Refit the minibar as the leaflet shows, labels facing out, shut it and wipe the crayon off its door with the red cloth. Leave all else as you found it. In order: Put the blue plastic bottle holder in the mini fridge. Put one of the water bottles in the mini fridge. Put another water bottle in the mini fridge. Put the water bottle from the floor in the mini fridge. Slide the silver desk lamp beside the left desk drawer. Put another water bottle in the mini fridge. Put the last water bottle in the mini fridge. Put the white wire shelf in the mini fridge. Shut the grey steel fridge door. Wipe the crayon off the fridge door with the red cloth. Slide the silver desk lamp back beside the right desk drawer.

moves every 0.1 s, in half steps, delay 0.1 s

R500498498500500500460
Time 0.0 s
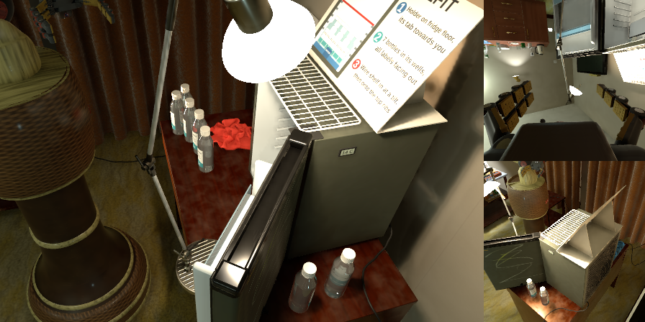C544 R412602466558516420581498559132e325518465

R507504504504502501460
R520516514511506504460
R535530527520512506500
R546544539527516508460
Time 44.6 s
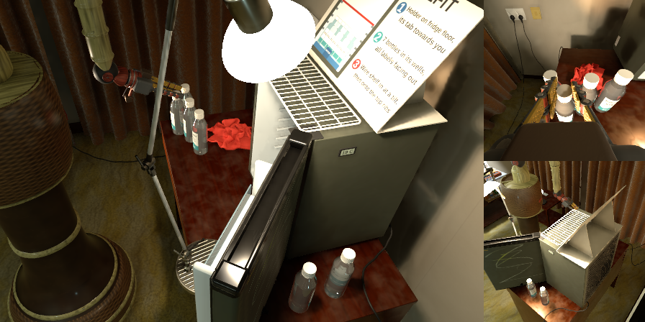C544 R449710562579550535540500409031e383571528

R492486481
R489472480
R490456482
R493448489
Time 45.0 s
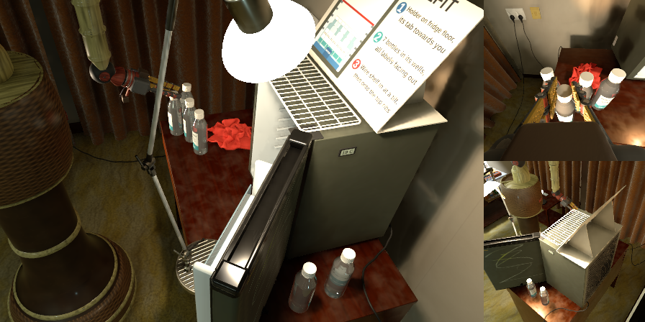C544 R447705558579550535541500409031e381566525

R497452495
R500470498
hold
hold
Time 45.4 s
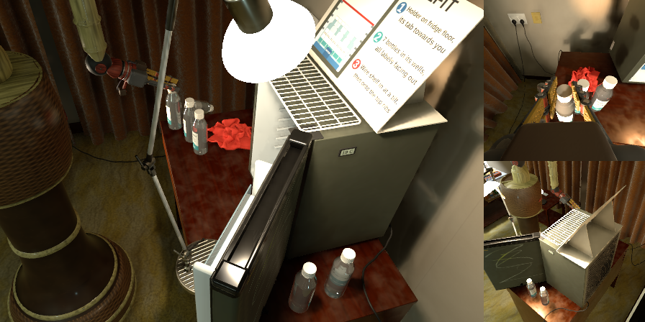C544 R446699558579550535540500409031e380561524

hold
hold
hold
hold
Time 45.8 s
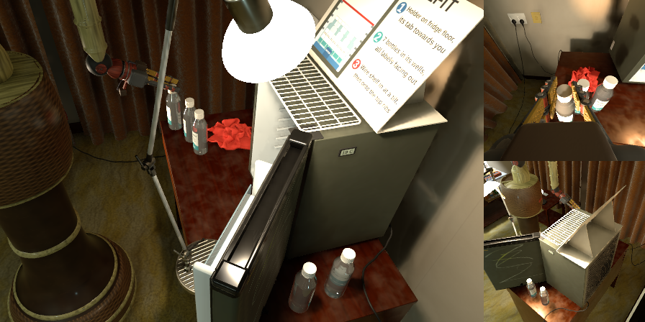C544 R447700558579550535540500409031e380561524

hold
hold
hold
hold
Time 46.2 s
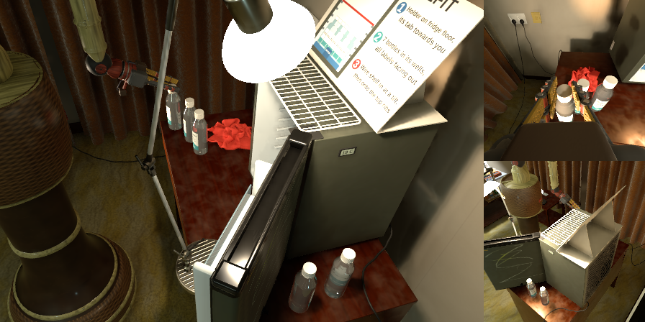C544 R446700558579550535540500409031e380561524

hold
R490492476
R480488451502496500500
R473486420502494500500
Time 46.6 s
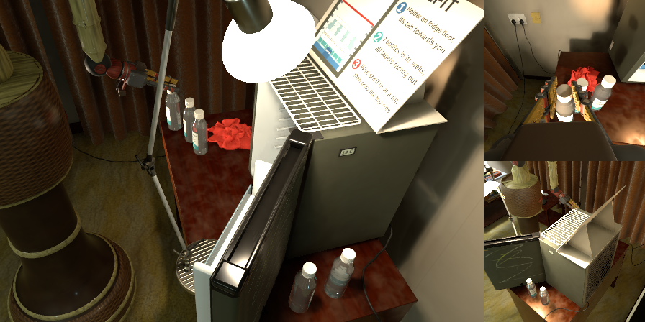C544 R445699554579550536541500409031e380560521

R479482402500492498500
R495482392500494498500
R521482395500494498500
R547484401500496500500
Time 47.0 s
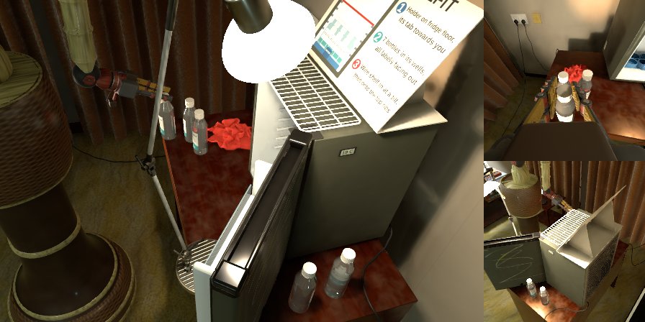C544 R443696533577550540546500411031e386557504

R565484409500496500500
R577486416
R583484423498500499500
R584484429
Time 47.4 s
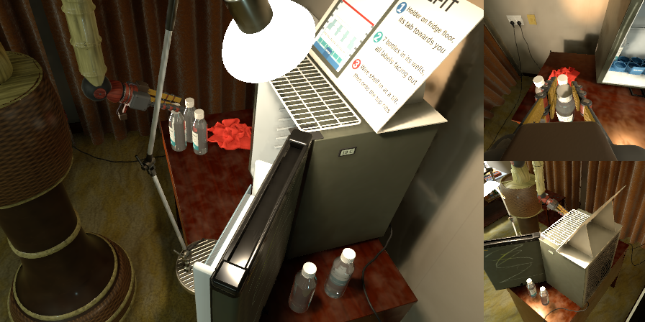C544 R459694516576550542548500412031e393556486

R587484433
R587484434500502498500
R590482436500504498500
R590482438
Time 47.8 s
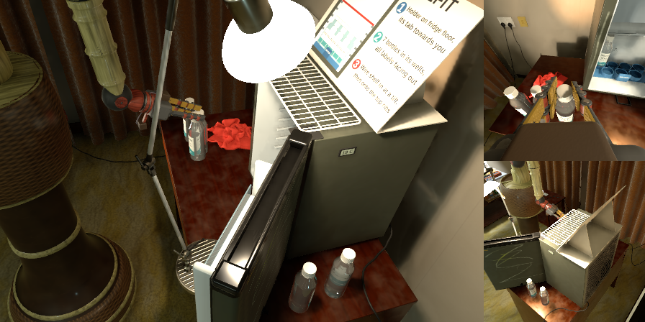C544 R477692502576550541548499412031e398556475

R590480438
R591480440500504498500
R591480440
R591482442
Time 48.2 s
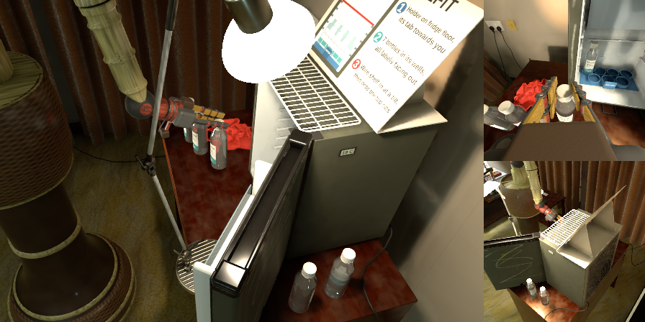C544 R494690491577549540546499411031e403557470

R591482440
R591482442
R593482441
R594482443
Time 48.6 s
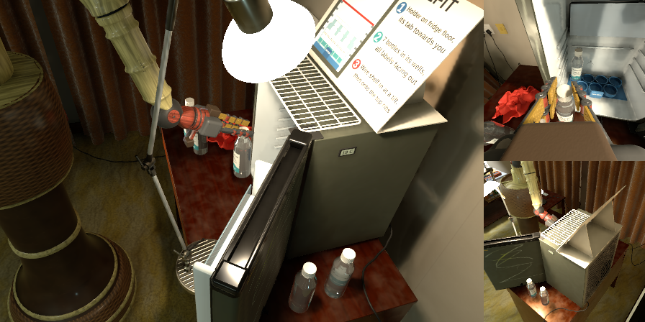C544 R514688479577550540546499411031e409560463

R591482442
R588480445
R584480446
R566482456498500499500
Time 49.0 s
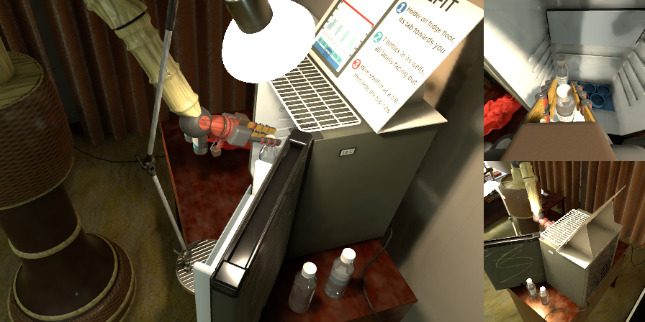C544 R535685465577550540546499411031e419567455

R546486469
R521490485
hold
R494492501
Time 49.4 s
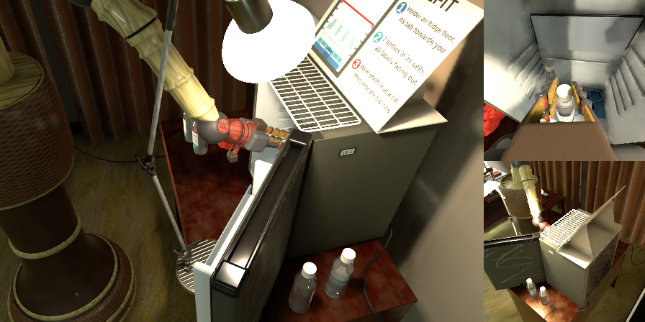C544 R542685461577550539546498411031e421569453

hold
hold
hold
R496496501
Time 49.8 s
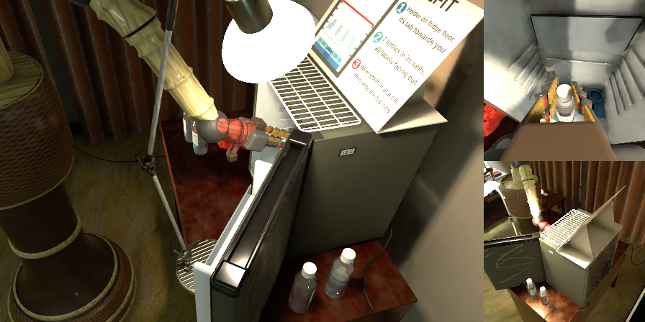C544 R542684461577550539546498411031e421569453

R495496503
hold
R495494503
hold
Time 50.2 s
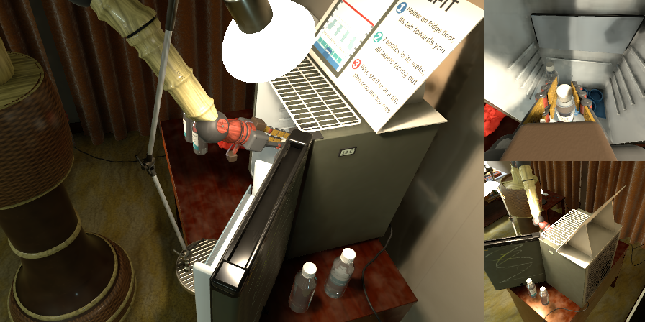C544 R542685462577550539546498411031e421569454

hold
hold
R512480507
R530470516
R558468528
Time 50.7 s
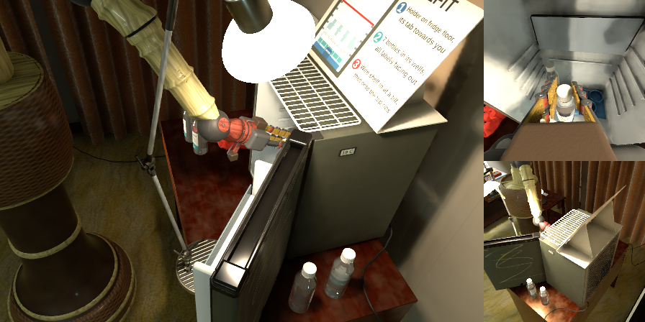C544 R545682463577550540546498411031e422569455

R576486534500502500500
R586508535
R586530533501500498500
R580538533
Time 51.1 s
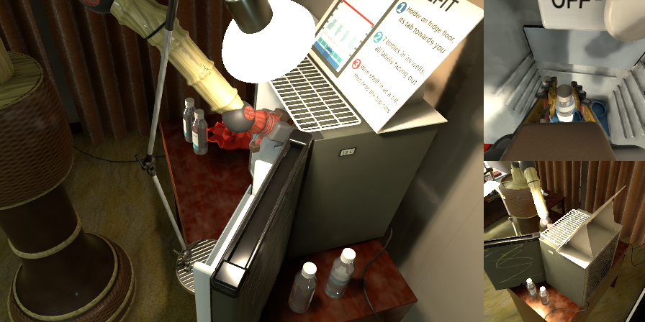C544 R562684470577550540547499412031e430579459

R573534530
R557520526
R539512518
R516502509
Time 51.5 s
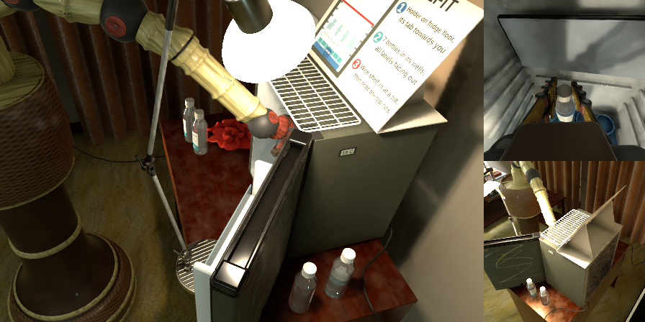C544 R575691475577550540547499412031e435592461

hold
hold
hold
hold
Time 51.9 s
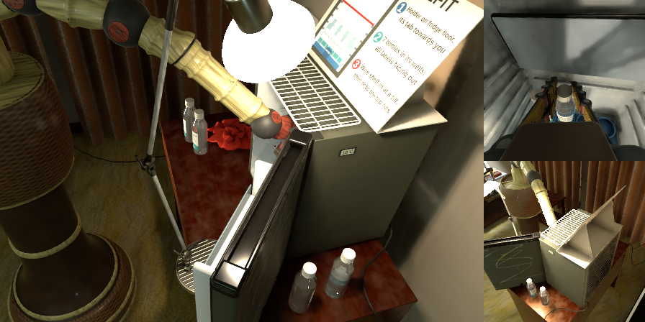C544 R576691475577549540546499411031e436596462

hold
hold
R492492502
hold
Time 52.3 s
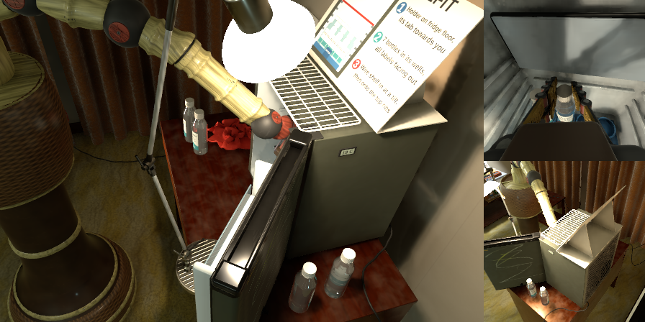C544 R576692475577549540546499411031e436596462

hold
hold
R494496499
R491502498
R491508498
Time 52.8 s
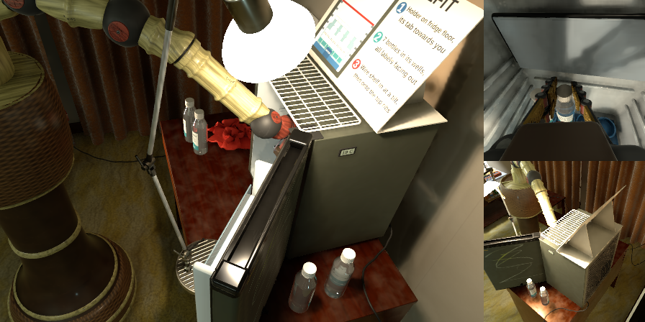C544 R576692475577549540546499411031e436596462

R494514499
R496516501
R494516501
R494506501
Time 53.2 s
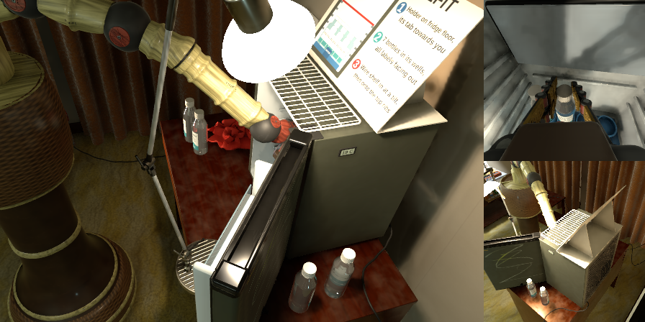C544 R576696475577550540547499412031e436600462

hold
hold
hold
hold
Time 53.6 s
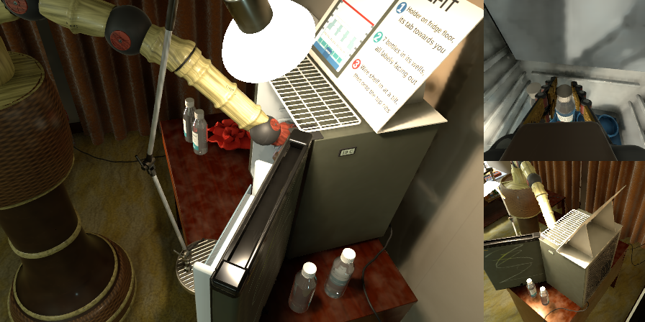C544 R576697475577549540546499411031e436600462

hold
R494504501
R494514501500500500517
R494514501
R496500501500500498500
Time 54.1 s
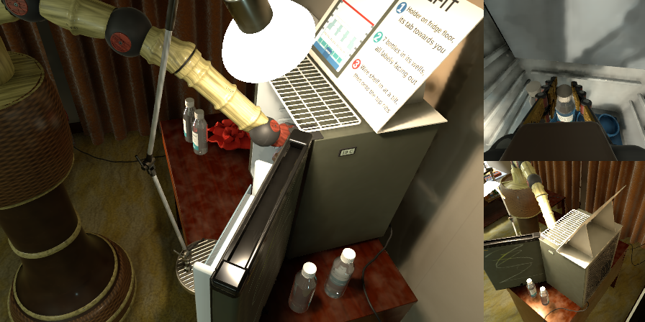C544 R575699475577550540547499411031e437602462

hold
hold
hold
hold
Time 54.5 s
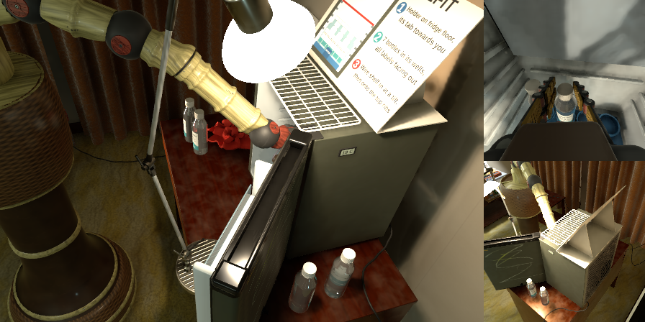C544 R576700475577549540547499412047e437604462

hold
R491492498
R475482491
R455472482500500500508
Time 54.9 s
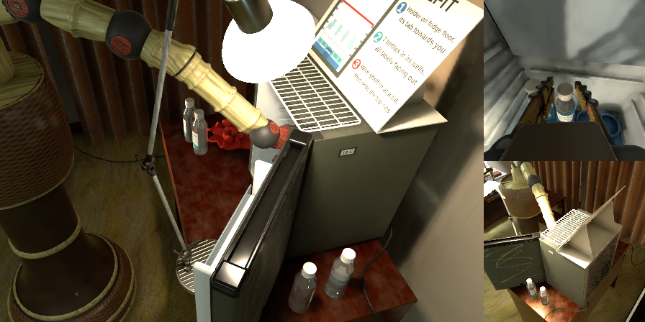C544 R575700475577549540547499412048e437603462

R431462475
R410464476500502500500
R394476486500506500500e452436497
R387492500500508502500
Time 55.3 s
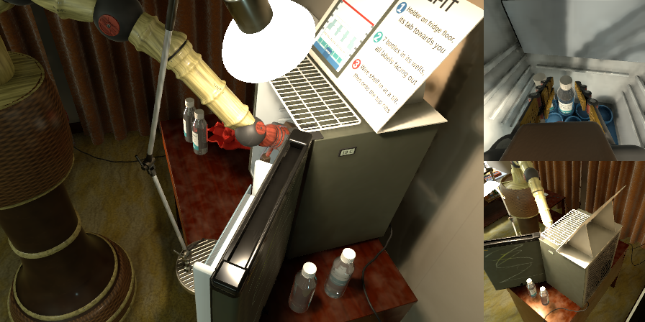C544 R561693470578549538545498411052e429585459

R383502511500508502500
R386500514500508500500
R387502516500510500500
R387502518500510502500
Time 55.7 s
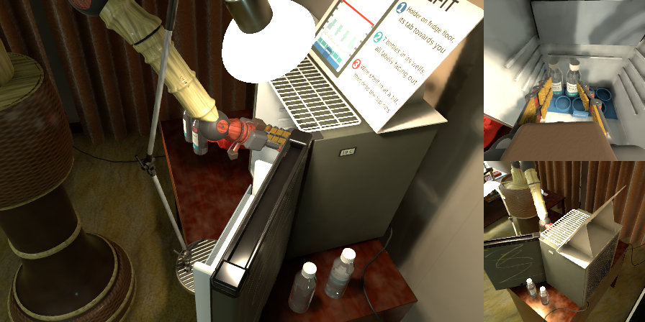C544 R539693471581549533539498408056e418574462

R387500526500510502500
R389500536500510502500
R394502545500510500500
R400500554500510500500
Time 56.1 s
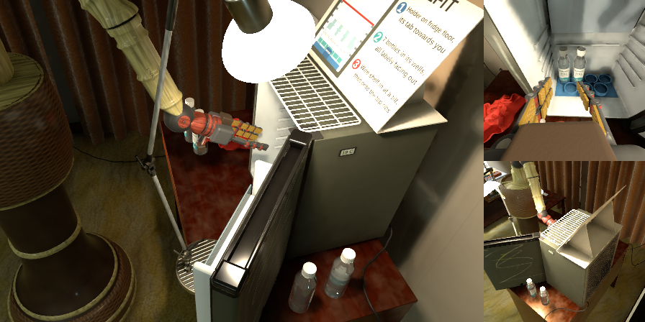C544 R517694477583549527531499405056e408566468

R406502563500510500500
R412498572502512500500
R415500577502512500500
R420498580500512500500
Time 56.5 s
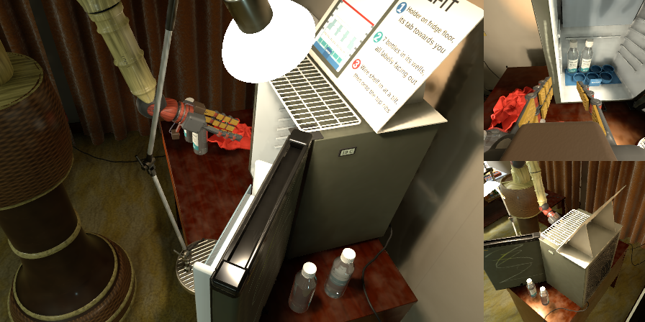C544 R498694490585549520523499403056e400561479

R423498584500510500500
R425498585500510500500
R425500583500512500500
R424500581500512500500
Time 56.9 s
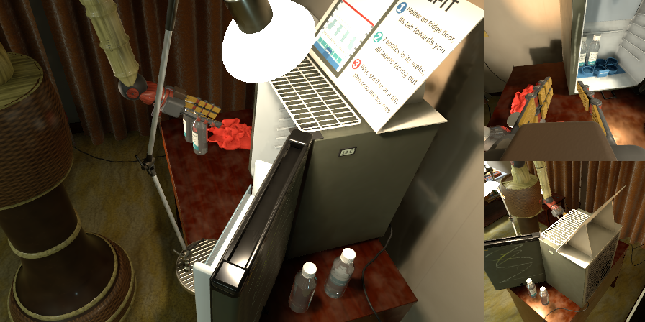C544 R483694507586549513515499401056e394559495

R423500582500510500500
R422500580500510500500
R422502578500512500500e456504584
R424502579502512500500e454506583
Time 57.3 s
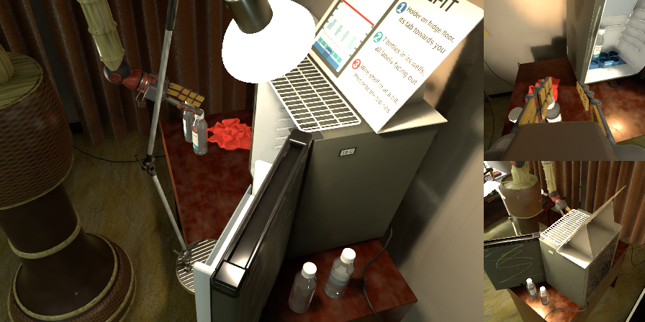C544 R470695522587549507508499400056e388558507

R424506579502512501500e452508583
R426504579500512502500e451508581
R430504578500510502500
R435504573500510500500
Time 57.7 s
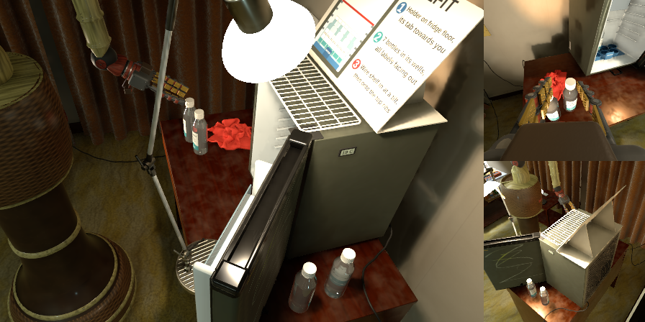C544 R452696541587550498498500400056e374559528

R448504557500508500500
R464502541500506502500
R482500521
hold
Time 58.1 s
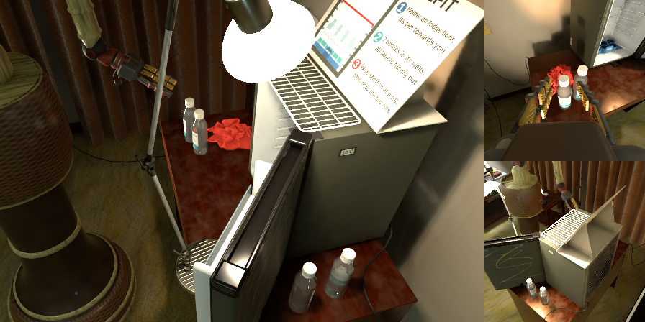C544 R443697552587550494493499400056e368560536

R499498496
hold
hold
hold
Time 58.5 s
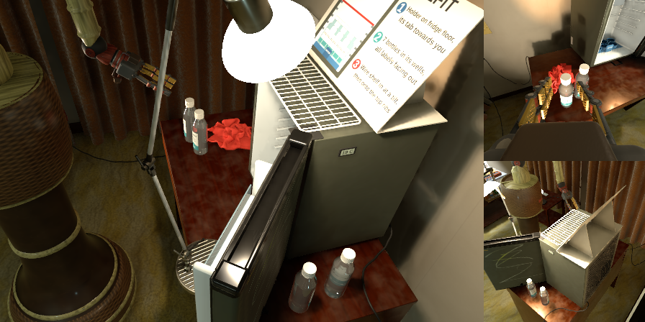C544 R442697553586550493493500400056e368560537

R501498496
R505498495
hold
hold
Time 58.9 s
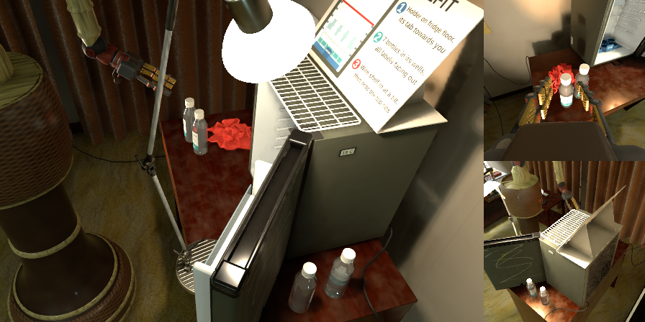C544 R443697553586550493493500400056e368560537

hold
R517500494
R541504492
R567510488
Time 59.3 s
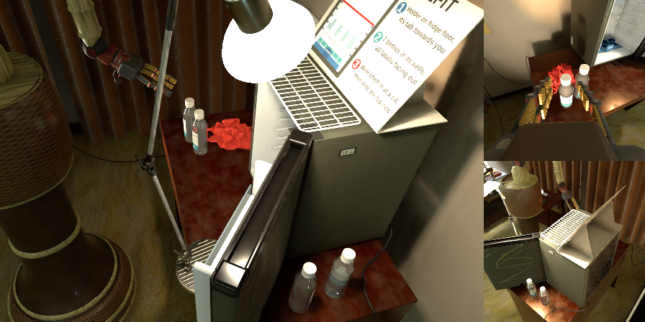C544 R445698552586550494493499400056e371561536

R579516488
R569530488
R551542490
R529542493
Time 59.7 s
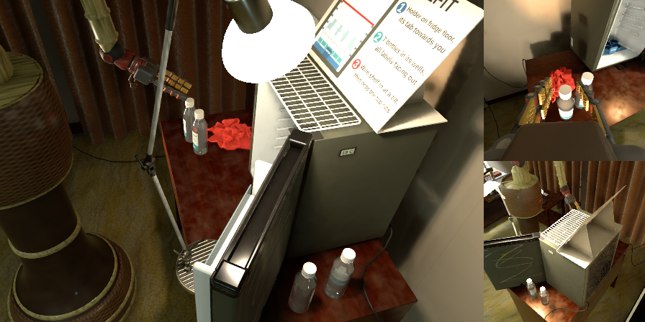C544 R460703550586551493492499400056e380568534

R516534496
R506518499
R501506498
R501498496502500500500
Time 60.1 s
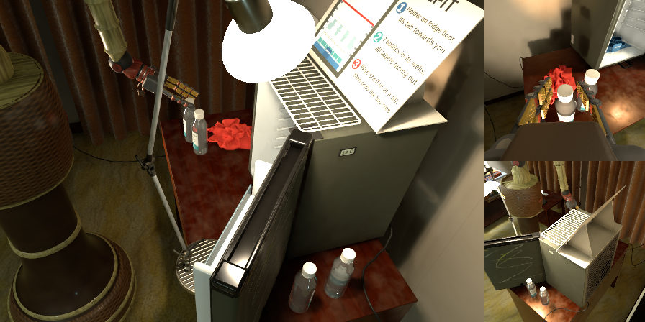C544 R463710550586550493493499400056e383574535

R499498496502500500464
hold
R500496498
hold
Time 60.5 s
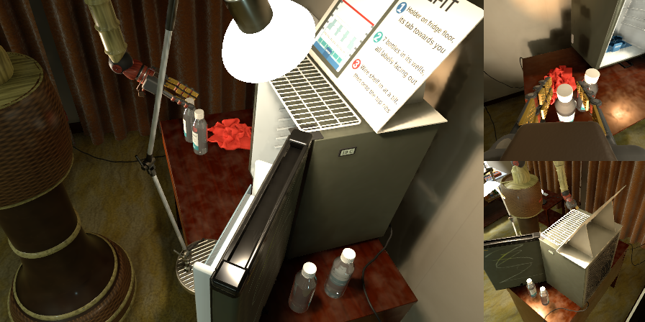C544 R463710550586550494493500400056e383574534

hold
hold
hold
hold
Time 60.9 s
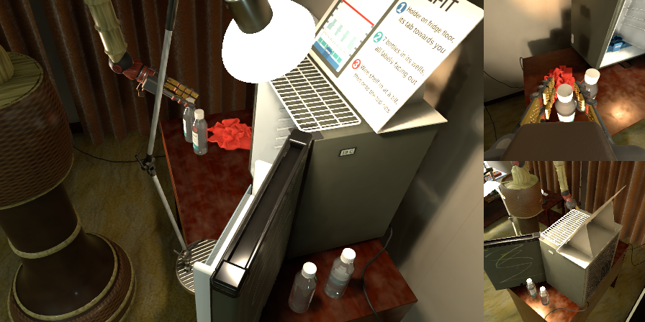C544 R463710550586550494493500400035e383574534

hold
hold
hold
hold
